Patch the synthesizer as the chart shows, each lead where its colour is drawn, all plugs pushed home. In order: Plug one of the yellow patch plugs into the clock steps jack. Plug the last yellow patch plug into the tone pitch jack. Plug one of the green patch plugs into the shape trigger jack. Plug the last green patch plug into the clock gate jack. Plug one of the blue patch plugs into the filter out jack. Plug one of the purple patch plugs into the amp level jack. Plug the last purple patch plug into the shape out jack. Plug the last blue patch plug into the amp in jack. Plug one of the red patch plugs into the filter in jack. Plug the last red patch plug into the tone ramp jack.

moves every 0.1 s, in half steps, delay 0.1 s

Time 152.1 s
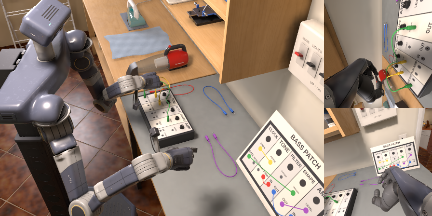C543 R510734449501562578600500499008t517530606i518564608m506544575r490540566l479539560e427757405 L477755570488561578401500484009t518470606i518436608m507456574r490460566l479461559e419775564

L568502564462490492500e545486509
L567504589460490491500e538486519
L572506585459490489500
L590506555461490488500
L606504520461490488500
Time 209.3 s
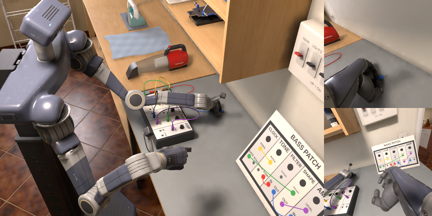C543 R504734450500562579600501500009t517530607i518564608m506543574r490540566l479539559e431764417 L565803569549587496491500400000t518465605i519443607m506457573r490460565l479461558e460747534

Lt502487493i503513492m500500497r500500497l501499497
Lt501491496i502510495m500500497
Lm500500497r500500497l500500498
L498496501m500500497r500500497l500500498
L498476501
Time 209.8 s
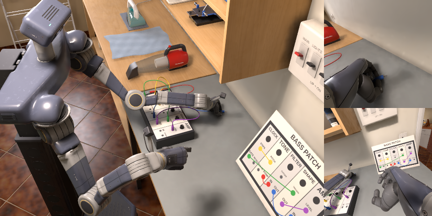C543 R504734450500562579600501500009t517530607i518564608m506543574r490540566l479539559e431764417 L565803569549587496491500400000t517464606i519443608m507456568r490460561l479460554e460747534

L498450501501502502500t501491495m500500497r500499497l500499498
L495430498504512512500e507478474
L492418497504524522500
L488416495506532530500t502490494i502511493m500499498r499499499l500499499
L486420494508538534500t502491495i502510494
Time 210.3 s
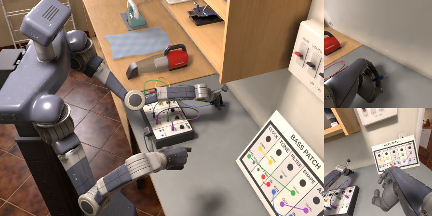C543 R504734450500562579600501500009t517530607i518564608m506543574r490540566l479539559e431764417 L565789569541591493482501402000t517464606i519443608m507456564r491459557l479459552e461743529

L485422492513540534500r499499499
L484422490515542535500t501491495r500498499
L475426486517542534500
L464434482521540532500e503470479
L453446472523540529500t501490494i501511493
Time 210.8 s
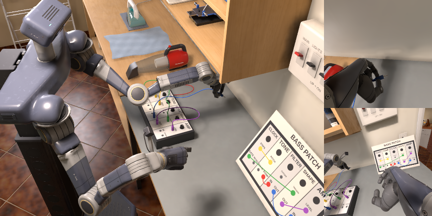C543 R505734450500562579600501500009t517530607i518564608m506543574r490540566l479539559e431764417 L559769566508600495447500415000t518464606i519443608m507455563r490457556l478458551e465733526

L445456470525542528500t502487493i502513492
L436468467527542527500t501490494i502510493
L434474466528540524500t502488493i503513492
L429484466531540522500t502485491i503515490
L427490465532540520500t503483490i504516489
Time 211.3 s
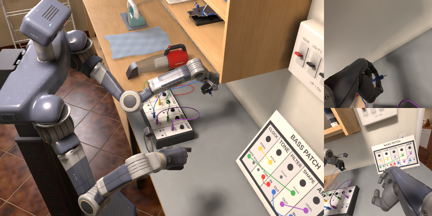C543 R504734449500562579600501500009t517530607i518564608m506543574r490540566l479539559e431764417 L543757558486597521419501441000t518464605i518443608m507455563r490457556l478458551e458736516

L427494465533540517500t503481488i504518487e435548472
L427498465535540516500t503479486i504520485e428552478
L424502464536540513500
L424504464536540509500t503478486i505521485
L424506464537540506500
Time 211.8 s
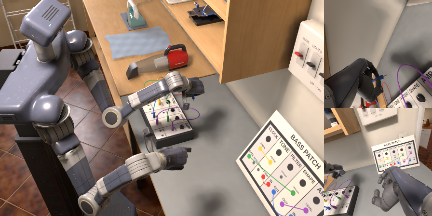C543 R504734449500562579600501500009t517530607i518564608m506543574r490540566l479539559e431764417 L524756549487582556403501476000t518464605i519443608m507455563r490457556l478458551e438751509

L424508464536538504500
L424510464537538502500
L424514464537540497500
L426518463536540495500
L428522462534538492500
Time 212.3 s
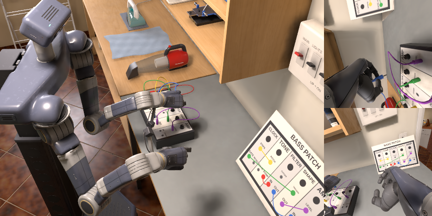C543 R504734449500562579600501500009t517530607i518564608m506543574r490540566l479539559e431764417 L504757539512557581401501515000t518463606i518443608m507455563r490457556l478458551e413770523

L436536458531536491500
L449550456527530491500
R499500503 L465558462515518495500
L479560471505506497500
L489552483
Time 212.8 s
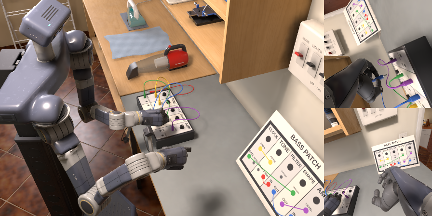C543 R504734450500562578600501500009t517530607i518564608m506543574r490540566l479539559e431764417 L490766528541533585410500544000t517463606i518443608m507455563r490457556l478458551e401778550

L495540494
L498522501t503480487i505520485
Lt503484491i504517489m500499499r500499499l500499499
Lt502488494i503513492m500499498
Lt501490495i502511493m500499499
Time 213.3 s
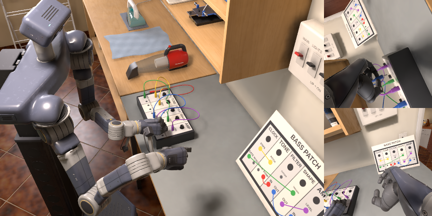C543 R505734450500562579600501500009t517530607i518564608m506543574r490540566l479539559e431764417 L489775525541532585410500544000t517463606i518443608m507455563r490457556l478458551e401778553

hold
Lr500501500l500501500
hold
hold
hold
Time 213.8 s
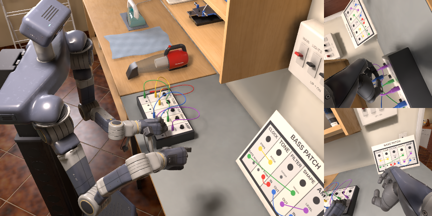C543 R505734450500562579600501500009t517530607i518564608m506543574r490540566l479539559e431764417 L489775525541532585410500544000t517464606i518444608m507454562r490457555l478458550e401778553

hold
hold
hold
hold
hold
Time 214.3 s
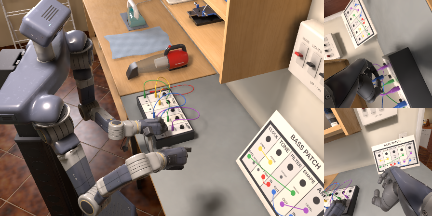C543 R505734450500562579600501500009t517530607i518564608m506543574r490540566l479539559e431764417 L489775525541532585410500544000t517464606i519444608m507454562r490457555l478458550e401778553

hold
L496508504497500499500
L495516507496500500500
L496516504
L497512504
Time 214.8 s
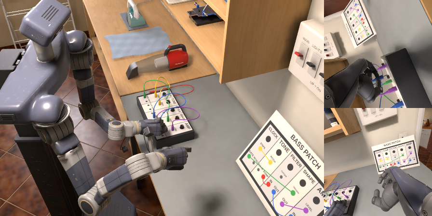C543 R505734450500562579600501500009t517530607i518564608m506543574r490540566l479539559e431764417 L489778526541534585410501544000t517464606i519444608m507454562r490457555l478458550e401778554

hold
L498500501
hold
hold
L498500501
L498504501
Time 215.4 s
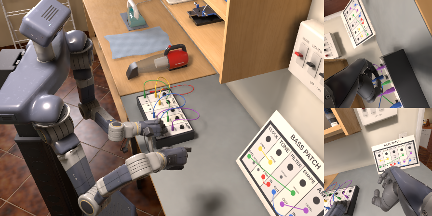C543 R505734450500562579600501500009t517530607i518564608m506543574r490540566l479539559e431764417 L489779526541534585410501544000t517464606i519444608m507454562r490457555l478458550e401778555

L499506503
L497508504
L497510504
L496510502
L498508501t503488494i503512493m500501501r499500501l501500501
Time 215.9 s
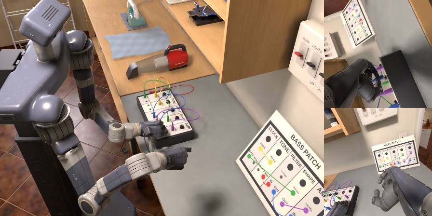C543 R504734450500562579600501500009t517530607i518564608m506543574r490540566l479539559e431764417 L489781526541534585410501544000t517464606i518443608m507454562r490457555l478458550e401778556

L499506503t503486492i503514491
Lt504484491i504516490
Lt504482489i504518488
Lt504480487i505519486
Lt504478485i505521484
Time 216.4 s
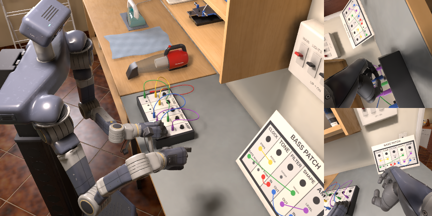C543 R505734450500562579600501500009t517530607i518564608m506543574r490540566l479539559e431764417 L489781526541534585410501544000t517464606i518444608m507455563r489457556l478458551e401778556

L496502502
L496508502
L495514503
L495516503
L495520503
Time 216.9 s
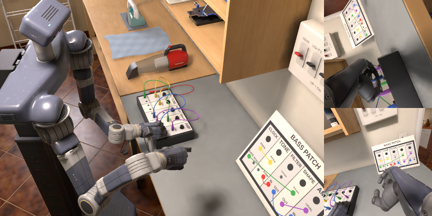C543 R504734450500562579600501500009t517530607i518564608m506543574r490540566l479539559e431764417 L489782526541534585410502543000t516463606i518443608m507455563r489457556l478458551e400778556

L495522503
L495522503
hold
hold
L496512502
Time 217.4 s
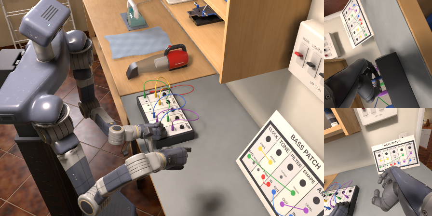C543 R504734450500562579600501500009t517530607i518564608m506543574r490540566l479539559e431764417 L489784526542533585410502543000t515463605i518443609m507455563r489457556l478458551e400778557

L496506502
L496504502
hold
hold
L498500501
L498494501
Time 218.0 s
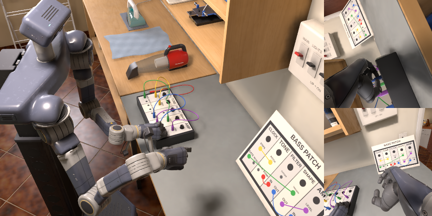C543 R505734450500562579600501500009t517530607i518564608m506543574r490540566l479539559e431764417 L489784526541534585410501543000t515463605i518443609m507455563r489457556l478458551e400778557

hold
L498496501
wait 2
Lt502488494i503512493
Lt499500500i500501500
Lt500502500i500499500
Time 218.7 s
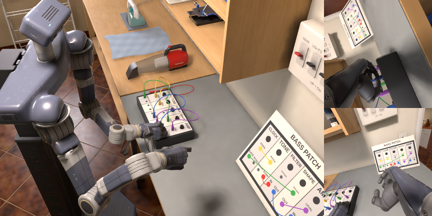C543 R505734450500562578600501500009t517530607i518564608m506543574r490540566l479539559e431764417 L489783526541534585410501544000t517463606i518443608m507455563r489457556l478458551e400778557

Lt500503500i500497500
Lt500503499i500496499
Lt500506500i499493499m500501503r500501502l500501501
Lt500504500i499495499m500501507r500500504l500500503
Lt501502501m500501509r500501504l500501503
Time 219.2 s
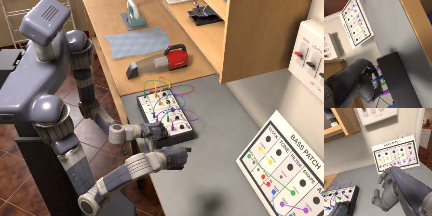C543 R504734450500562579600501500009t517530607i518564608m506543574r490540566l479539559e431764417 L489783526541534585410501544006t517468606i518439608m507455563r489457556l478458551e401778556

Lr501503504l501502506
Li500501500m500500505r501502504
Lr500502504l500500503
Lr500500502l500500502
Lr500500502
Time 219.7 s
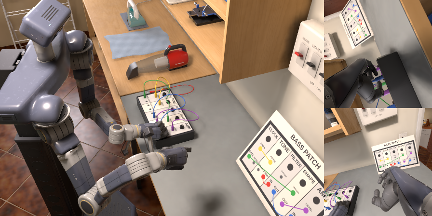C543 R505734450500562579600501500009t517530607i518564608m506543574r490540566l479539559e431764417 L489783526541534585410501544009t517470607i518436608m507457573r490460563l478461558e401778556

L496488497r500500502
L494468492r500500502l501500501
L491444487
L489424483
L490416498498506501500
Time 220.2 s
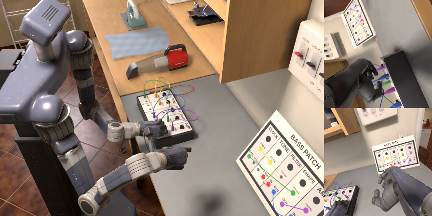C543 R505734450500562579600501500009t517530607i518564608m506543574r490540566l479539559e431764417 L488776524541534585410501544008t518470607i518436608m507457574r490460566l479461559e401778553

L491414527496518502500
L495424561495528503500
L496444591493532504500
L499460606494532505500e477484623
L498468608496532504500e463468632
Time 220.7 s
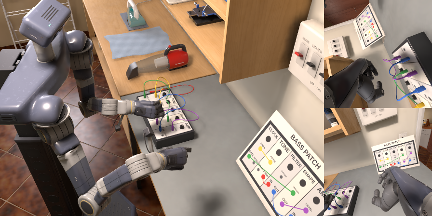C543 R505734450500562579600501500009t517530607i518564608m506543574r490540566l479539559e431764417 L487757534555538574419500559008t518470607i518436608m507457574r490460566l479461560e399778562

L498470599495532503500e446456621
L497478589496528504500e437448601
L498482577496524504500e442434598
L499486574496522504500e441416601
L498486572496524504500
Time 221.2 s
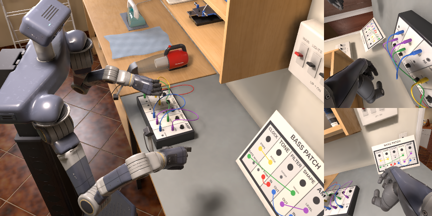C543 R504734450500562579600501500009t517530607i518564608m506543574r490540566l479539559e431764417 L488750559571543555439500579008t518470607i518436608m507457574r490460566l479461560e385765594

L498488572496524504500
L500488567496520504500e446370574
L499488561497516504500e457400539
L501488555497516504500e469450509
L500490554497516504500e478490491
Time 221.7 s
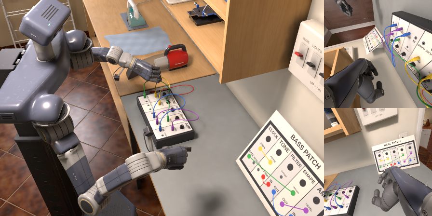C543 R504734450500562578600501500009t517530607i518564608m506543574r490540566l479539559e431764417 L488746577579548539455500589008t518470607i518436608m507457574r490460566l479461560e370733615

L501490555497516504500e488508490
L501488569498522505500e506526490
L500484585498528505500e528542493
L501480596498532505500e553544503
L504480606499532507500e574530519
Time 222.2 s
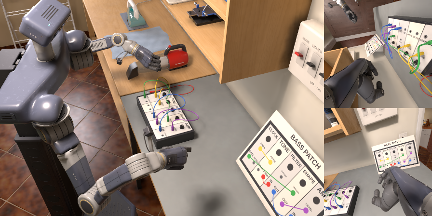C543 R504734450500562578600501500009t517530607i518564608m506543574r490540566l479539559e431764417 L489743595582552523473500596008t518470607i518436608m507457574r490460566l479461560e369737612

L505482603500532509500e586512529
L504482597500530509500e589498529
L503484581499520507500e570484528
L502488566500510504500
L500492554501504502500
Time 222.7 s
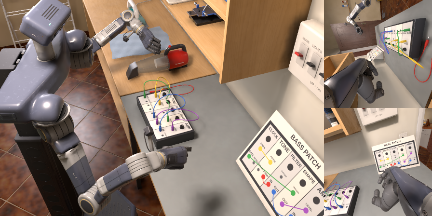C543 R505734450500562578600501500009t517530607i518564608m506543574r490540566l479539559e431764418 L490738621583556500499501600008t518470607i518436608m507457574r490460566l479461560e389739619

L501492542
L501494524
L499498507
hold
hold
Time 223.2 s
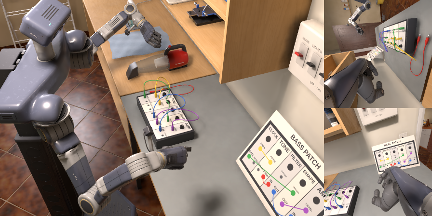C543 R505734450500562578600501500009t517530607i518564608m506543574r490540566l479539559e431764417 L490736631582557499501501600008t518470607i518436608m507457574r490460566l479461560e393735622

hold
hold
hold
L496498497
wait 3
B500500504
B500500513
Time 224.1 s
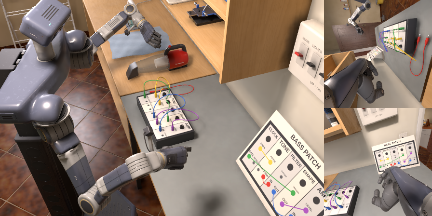C543 R505734450500562578600501500009t517530607i518564608m506543574r490540566l479539559e431764417 L490736631582557499501501600008t518470607i518436608m507457574r490460566l479461560e392735622

B500500524
B500500535
L497500499 B500500546
B500500555
B500500563
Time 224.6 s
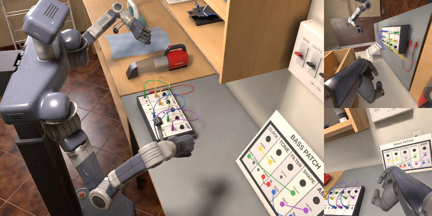C543 R510734466490562578599501512009t517530607i518564608m506543574r490540566l479539559e440764423 L473737643581557509488501599008t518470607i518436608m507457574r490460566l479461560e380735622

B500500569
B500500574
B500499577
B501499578
B501500577
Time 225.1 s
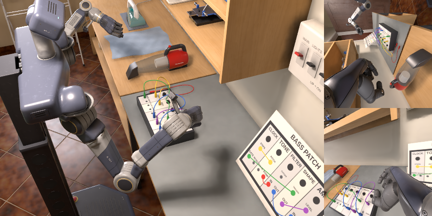C543 R515734502469562572592501539009t517530607i518564608m506543574r490540566l479539559e459764441 L432737663576557531462501592008t518470607i518436608m507457574r490460566l479461560e348735617

B500500574
L499498498 B500500569
B500500563
B500500556
B500500547
